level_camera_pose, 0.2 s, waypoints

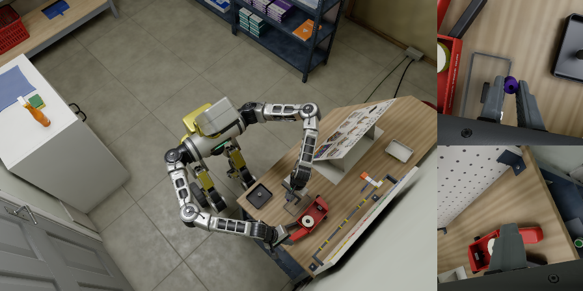R 166 1424 258, 66 74 -8, -70 58 -42, 0. L 186 1457 469, -20 96 -18, -69 -1 72, 17. Base. Camera 1544, -9 88 46, 99 10 0
R541856314566574492430558458000 L546864367480596482431499572017 B500500500

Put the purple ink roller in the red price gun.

R542856314566574492430558458000 L558866363481596482430500572000
